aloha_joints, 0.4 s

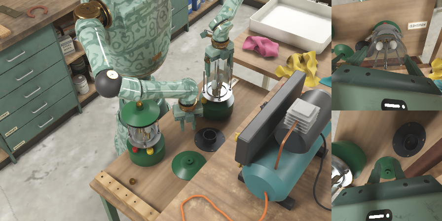R joints 83 36 -106 95 -125 81 -100, 459 -180 128, -1 0 -100, 65 76 0, 33. L joints 101 24 -109 104 117 -86 85, 427 76 244, 0 0 -100, 33 94 0, 100. Torso joints 390. Base. Camera 1049 -919 1209, -48 50 -72, 77 64 -6
[1.770, 0.416, -1.897, 1.823, 2.043, -1.509, 1.484, 0.90, 1.444, 0.629, -1.842, 1.654, -2.188, 1.421, -1.752, 0.30, 0.390, 0.000, 0.000, 0.000]

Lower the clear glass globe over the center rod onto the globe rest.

[1.767, 0.416, -1.898, 1.824, 2.039, -1.506, 1.485, 0.85, 1.443, 0.629, -1.842, 1.655, -2.188, 1.420, -1.752, 0.30, 0.390, 0.000, 0.000, 0.000]
